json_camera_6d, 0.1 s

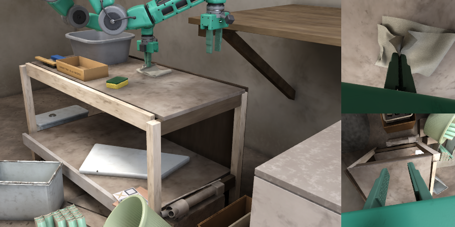R 158 -227 1430, 0 93 36, -67 27 -69, 41. L -118 -241 2038, 0 93 36, 76 23 -61, 3. Base. Camera 1181, 0 -93 -36
{"right": {"position": [0.158, -0.227, 1.430], "rotation": [0.740, 0.248, -0.625, -0.672, 0.268, -0.690], "gripper": 0.041}, "left": {"position": [-0.118, -0.241, 2.038], "rotation": [0.653, -0.275, 0.706, 0.758, 0.235, -0.609], "gripper": 0.003}, "base": [0.000, 0.000, 0.000]}

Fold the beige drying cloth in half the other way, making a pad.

{"right": {"position": [0.158, -0.227, 1.430], "rotation": [0.740, 0.247, -0.626, -0.673, 0.269, -0.689], "gripper": 0.041}, "left": {"position": [-0.125, -0.237, 2.045], "rotation": [0.652, -0.275, 0.706, 0.758, 0.235, -0.609], "gripper": 0.005}, "base": [0.000, 0.000, 0.000]}
